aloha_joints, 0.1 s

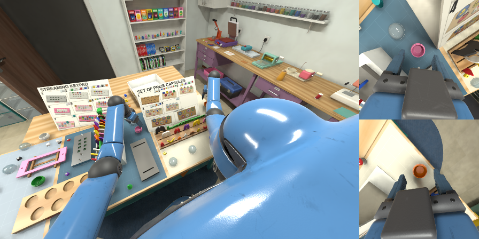R joints 48 53 53 0 -91 0, 534 -726 908, 16 -19 -97, -75 -66 0, 74. L joints -30 56 48 7 -92 -31, 662 -151 916, 12 -22 -97, -88 -47 0, 73. Torso joints 599. Base. Head -40 49. Camera 91 -51 1523, 51 -42 -75, -64 -77 0
[-0.520, 0.982, 0.831, 0.129, -1.600, -0.549, 0.78, 0.843, 0.924, 0.923, -0.003, -1.597, 0.001, 0.79, 0.599, 0.000, 0.000, 0.000, -0.699, 0.849]

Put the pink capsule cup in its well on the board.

[-0.517, 0.977, 0.814, 0.133, -1.574, -0.556, 0.78, 0.843, 0.924, 0.924, -0.002, -1.598, 0.001, 0.79, 0.599, 0.000, 0.000, 0.000, -0.699, 0.849]
